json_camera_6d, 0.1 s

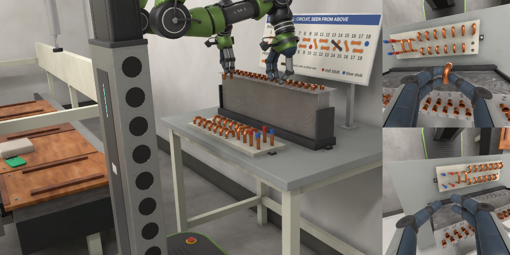R 277 -160 1317, -7 84 54, -46 -51 72, 17, tips 0 -18 145, 12 17 147, -12 17 147. L 148 -236 1687, 13 99 11, -27 -7 96, 7, tips 0 11 145, 12 -13 146, -12 -13 146. Base. Camera 522, -7 -95 -29
{"right": {"position": [0.277, -0.160, 1.317], "rotation": [-0.884, 0.199, -0.422, -0.461, -0.512, 0.725], "gripper": 0.017, "thumb": [0.000, -0.018, 0.145], "index": [0.012, 0.017, 0.147], "middle": [-0.012, 0.017, 0.147]}, "left": {"position": [0.148, -0.236, 1.687], "rotation": [-0.953, 0.152, -0.261, -0.274, -0.072, 0.959], "gripper": 0.007, "thumb": [0.000, 0.011, 0.145], "index": [0.012, -0.013, 0.146], "middle": [-0.012, -0.013, 0.146]}, "base": [0.000, 0.000, 0.000]}

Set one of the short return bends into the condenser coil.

{"right": {"position": [0.277, -0.160, 1.317], "rotation": [-0.884, 0.199, -0.422, -0.461, -0.513, 0.724], "gripper": 0.018, "thumb": [0.000, -0.018, 0.145], "index": [0.012, 0.017, 0.147], "middle": [-0.012, 0.017, 0.147]}, "left": {"position": [0.200, -0.262, 1.633], "rotation": [-0.977, 0.127, -0.171, -0.180, -0.066, 0.981], "gripper": 0.000, "thumb": [0.000, 0.003, 0.141], "index": [0.012, -0.006, 0.144], "middle": [-0.012, -0.005, 0.143]}, "base": [0.000, 0.000, 0.000]}
